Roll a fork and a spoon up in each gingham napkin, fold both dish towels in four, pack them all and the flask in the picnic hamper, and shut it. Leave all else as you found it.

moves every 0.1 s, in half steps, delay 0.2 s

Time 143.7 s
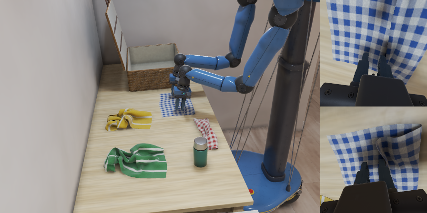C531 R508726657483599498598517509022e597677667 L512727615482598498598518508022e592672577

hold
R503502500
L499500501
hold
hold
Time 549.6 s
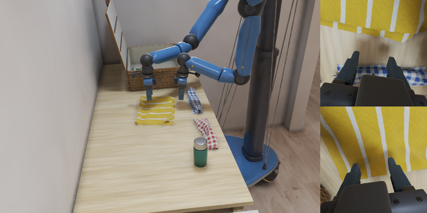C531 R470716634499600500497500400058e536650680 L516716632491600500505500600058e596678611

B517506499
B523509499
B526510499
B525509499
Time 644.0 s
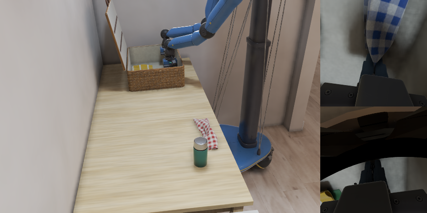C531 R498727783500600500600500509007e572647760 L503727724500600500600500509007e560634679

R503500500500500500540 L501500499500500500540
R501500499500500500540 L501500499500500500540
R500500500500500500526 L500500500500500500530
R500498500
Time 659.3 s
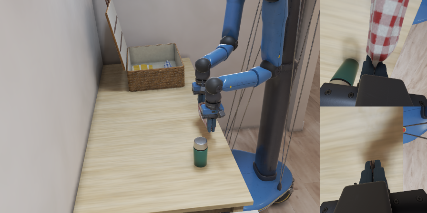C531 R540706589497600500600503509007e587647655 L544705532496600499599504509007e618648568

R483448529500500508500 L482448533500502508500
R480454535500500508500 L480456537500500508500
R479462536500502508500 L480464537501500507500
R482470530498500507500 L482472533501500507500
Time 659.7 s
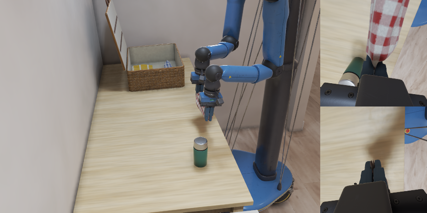C531 R537694594491600499599509509007e589648658 L541694537490600498599510509007e620648568

R483478523500500506500 L486480526
R491488514 L492488515
L498496504501500501500
hold
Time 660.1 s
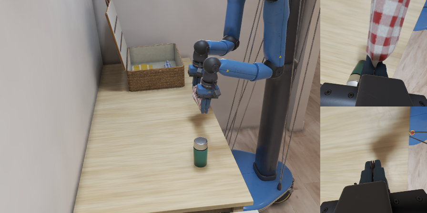C531 R533688601486599499599514509007e591648662 L538688544487599498599513509007e620648567

hold
hold
R494494514499500501500 L495494518501500501500
R487488533498500504500 L489488538500500503500
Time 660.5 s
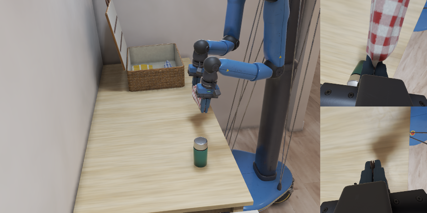C531 R533688601486599499599514509007e591648662 L538688544486599498599514509007e621648567

R481482553498500504500 L482482554500500506500
R478480564498500504500 L477478567500502506500
R474480570500500506500 L477478573500502506500
R474482570500500508500 L476480574501500507500
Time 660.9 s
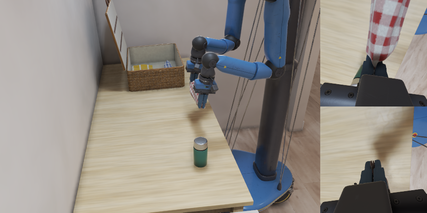C531 R530685610484599498598516509007e593649665 L535685553483599498598517509007e621648565

R474484570498500507500 L476484571503500506500
R474486570500500506500 L476486571503502506500
R474488570500500506500 L474490573503502506500
R474492570 L474492573
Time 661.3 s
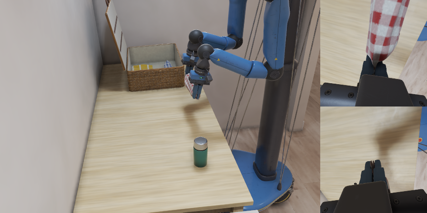C531 R524682625479598497597521508007e598649671 L530681568479598497597521509007e618648562

R473494571500500503500 L474492573503500503500
R473494571 L472492572
R473494571 L473494574501500501500
R473494571500500503500 L474494573
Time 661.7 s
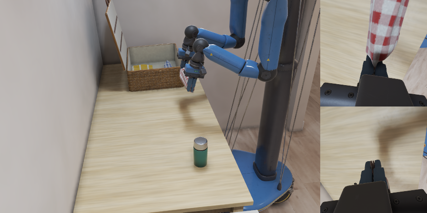C531 R519680641477597497597523508007e602649672 L524680584476597498597524509007e611649562

R474494570 L474494573501502501500
R476496571 L474494573501502504500
R477498573501500501500 L476496574
R479498571501500504500 L479496574
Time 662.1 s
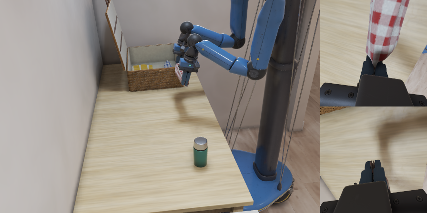C531 R513679657476597497597525508007e602649671 L518679600475597497597525508007e601649567

R480500573 L481496574
R481500574 L483498576
R483500573 L481498574
R483500573 L481498574
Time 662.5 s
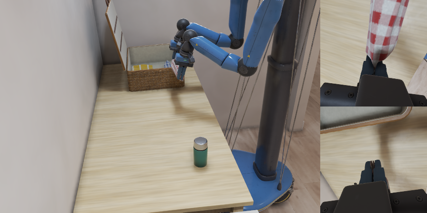C531 R508679673474596497596526508007e599649670 L513678616474597497596526508007e592647574

R485500566 L484498569
R486498559 L486498562
R491500546 L489498551
R493500534 L493498537
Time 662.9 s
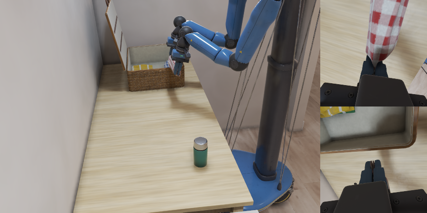C531 R504679689474596497596526508007e593649671 L510678632474597497596526508007e584644583

R499500517 L496498520
R501498504
hold
L501500499501500501500
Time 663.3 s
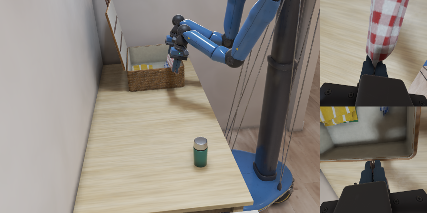C531 R503679695474596498596526508007e590649673 L508678638474597497596526508007e581641588

hold
hold
hold
hold
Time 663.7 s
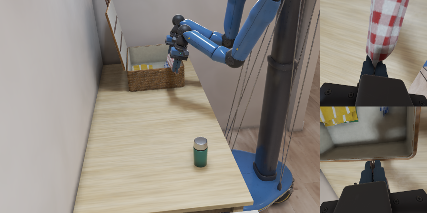C531 R503679695474596498596526508007e590649673 L508678638474597498596526509007e581641588

B500498500
B501496500
B501494500
B501493500
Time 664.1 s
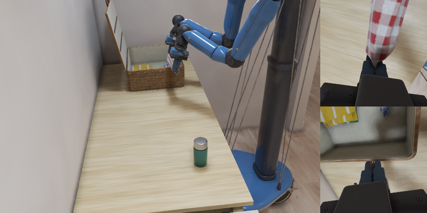C531 R503679696474596498596526508007e590649673 L508678639474597498596526509007e581641588

B501492500
B502492500
B502491500
B501490500
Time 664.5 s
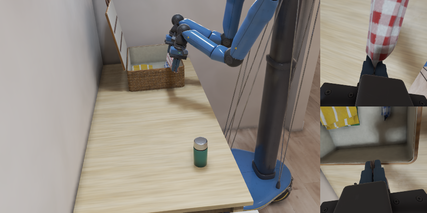C531 R502679699474596498596526508007e589649676 L507678642474597498596526509007e580641591

B501490499
B502490499
B502491500
B501491500
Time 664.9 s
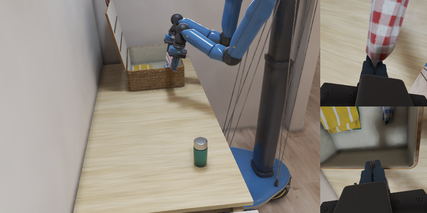C531 R501679703474596498596526508007e588649680 L506678646474597498596526508007e579641595

B501492500
B501493500
B501495500
B500496500
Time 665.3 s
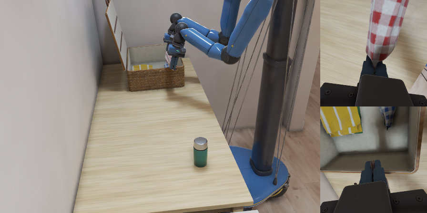C531 R500679707474596498596526508007e587649684 L505678650474597498596526509007e578641599

hold
hold
B501499500
B501497500
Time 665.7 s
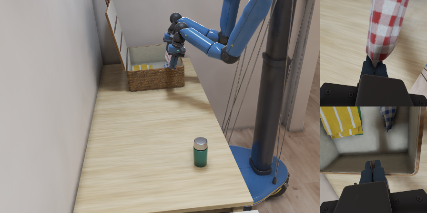C531 R500679709474596498596526508007e587649686 L505678652474597498596526508007e578641601

B501496500
B501495500
B501493499
B501492499
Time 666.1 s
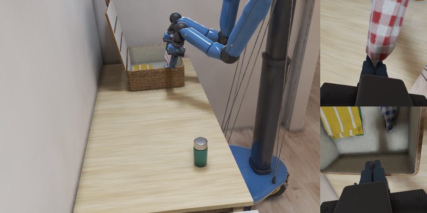C531 R499679709474596498596526508007e587649687 L505678653474597498596526509007e577641602

B501491500
B501491500
B501490500
B502490500
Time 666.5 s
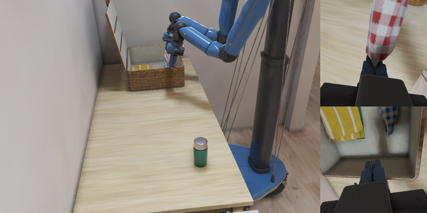C531 R499679714474596498596526508007e586649691 L504678657474597498596526508007e576641606

B502490500
B502491500
B501491500
B501492499
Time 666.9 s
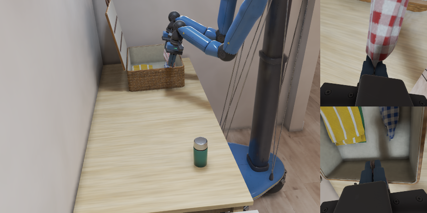C531 R498679718474596498596526508007e585649694 L503678661474597498596526508007e575641609

B501494499
B501495500
B500496500
hold
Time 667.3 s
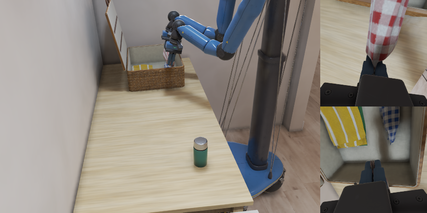C531 R497679721474596498596526508007e584649698 L502678664474597498596526508007e574641613

B500499500
hold
B501497500
B501496500
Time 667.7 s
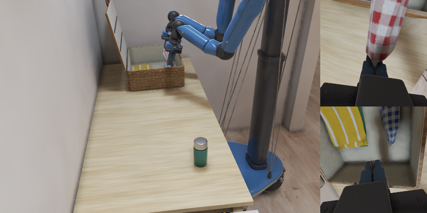C531 R497679722474596498596526508007e584649699 L502678665474597498596526508007e574641614

B501494500
B501493500
B501492500
B501491500
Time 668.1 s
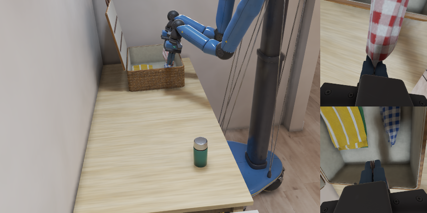C531 R496679724474596498596526508007e583649701 L501678667474597498596526508007e574641615

R502500496 B502491500
B502490500
B501490499
B501490499
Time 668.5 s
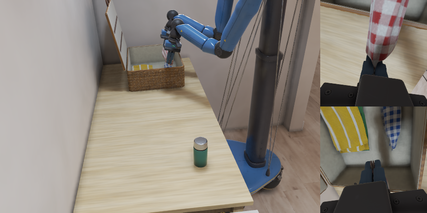C531 R495679728474596498596526508007e582649704 L500678671474597498596526508007e573641619

B502491500
B502492500
B501492500
B501493500
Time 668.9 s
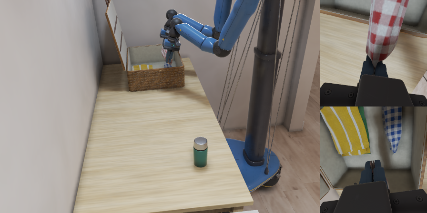C531 R494679732474596498596526508007e581649709 L499678675474597498596526508007e572641624

B501495500
B500497500
hold
B500499500
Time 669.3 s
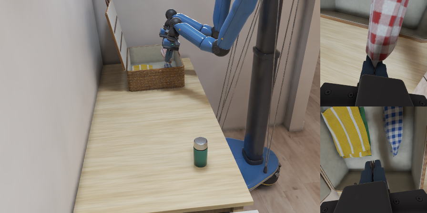C531 R494679735474596498596526508007e581649712 L499678678474597498596526508007e571641626

B501498500
B501497500
B501496500
B501494500
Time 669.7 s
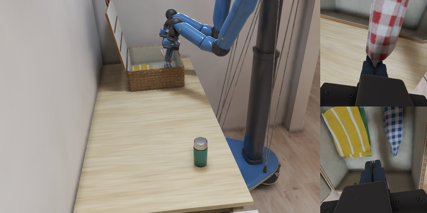C531 R494679735474596498596526508007e580649713 L498678678474597498596526508007e571641628

B501493499
B501492499
B501491500
B501490500
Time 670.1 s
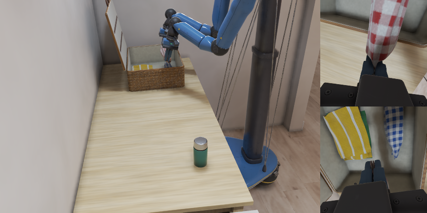C531 R493679738474596498596526508007e580649715 L498678681474597498596526508007e570641630

B502490500
B502490500
B501491500
B501491500
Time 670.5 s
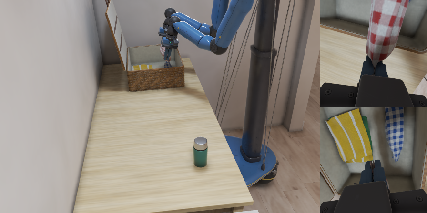C531 R492679743474596498596526508007e579649720 L497678686474597498596526508007e569641635

B502492500
B501493500
B501494499
B501495499
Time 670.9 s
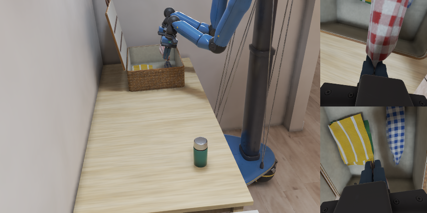C531 R491679746474596498596526508007e578649723 L496678689474597498596526508007e568641638

B501496500
hold
hold
B500499500
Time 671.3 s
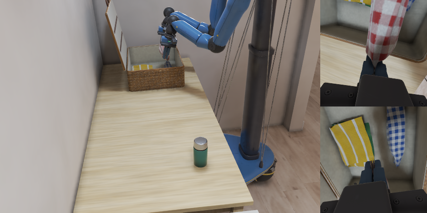C531 R490679749474596498596526508007e577649725 L495678692474597498596526508007e567641640

B500497500
B501495500
B501494500
B501492500
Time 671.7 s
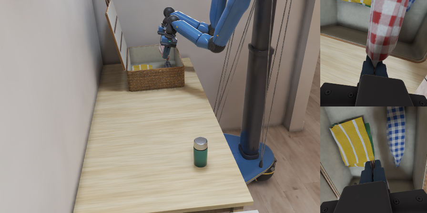C531 R491679749474596498596526508007e577649726 L495678692474597498596526508007e567641641

B501491500
B502491500
B502491499
B501490499
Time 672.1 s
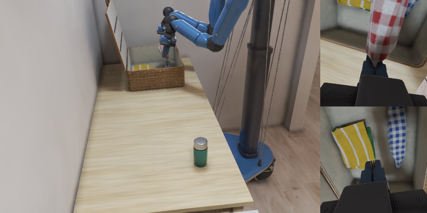C531 R490679753474596498596526508007e577649729 L494678696474597498596526508007e567641644

B501490500
B501491500
B502491500
B501492500
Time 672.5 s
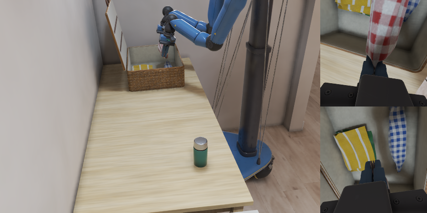C531 R489679757474596498596526507007e576649733 L493678700474597498596526508007e565641648

B501493500
B501494500
B501495500
B500497500
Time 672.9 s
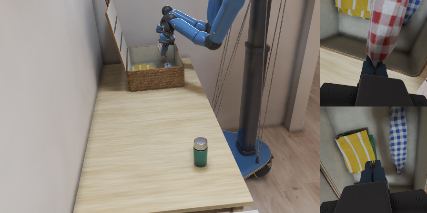C531 R488679761474596498596526507007e575649737 L492678704474597498596526508007e565641652

hold
hold
L500498497 B501498500
B501496500
